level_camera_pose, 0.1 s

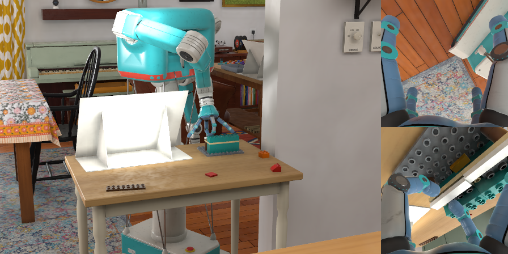R 84 537 2106, 13 91 -39, 29 -41 -87, 20, tips 0 -17 111, 96 0 109, 0 17 111, -95 0 110. L 24 863 2716, 3 100 -7, 59 -8 -80, 126, tips 0 73 123, 73 0 123, 0 -73 123, -73 0 123. Base. Camera 1339, 0 23 97, 100 0 0
R521634777513591461529459413020t500500500i500500500m500500500r500500500 L506716929503600493559492420126t500500500i500500500m500500500r500500500 B500500500

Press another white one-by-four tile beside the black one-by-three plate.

R521634777513591461529459413021i499500501r498500498 L506716929503600493559493420126
